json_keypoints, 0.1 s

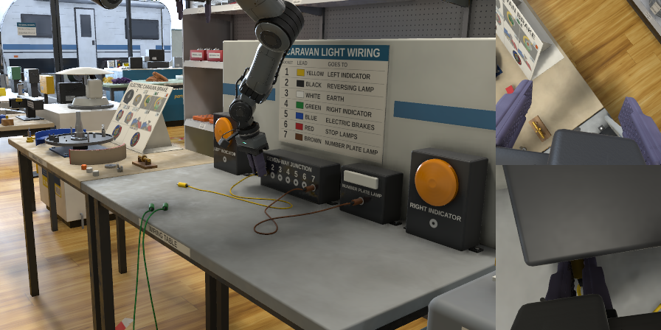R 469 -254 854, 27 -15 -95, -47 -88 0, 13. L 775 151 1336, 46 22 -86, 28 -96 -10, 94. Base. Camera -988 -899 1229, 88 41 -22, 43 -90 1
{"right": {"points": [436.2, -236.4, 968.2, 476.7, -239.4, 854.0, 460.9, -268.9, 854.1]}, "left": {"points": [720.0, 124.9, 1439.5, 790.6, 97.0, 1330.5, 758.8, 205.9, 1341.6]}, "base": [0.0, 0.0, 0.000]}

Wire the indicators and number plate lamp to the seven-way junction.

{"right": {"points": [447.9, -242.5, 970.3, 487.5, -252.5, 857.0, 477.9, -270.1, 856.9]}, "left": {"points": [721.8, 124.2, 1440.8, 792.6, 96.2, 1332.0, 760.8, 205.1, 1342.9]}, "base": [0.2, 0.0, 0.000]}
